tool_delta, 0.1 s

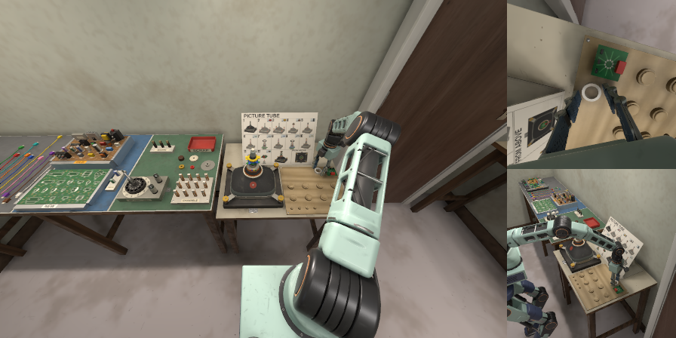R 373 727 633, 0 100 0, 51 0 -86, 52. Base. Camera 752, 0 75 66, 100 0 0

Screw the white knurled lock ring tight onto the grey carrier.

R500500500499500500483 B500500500
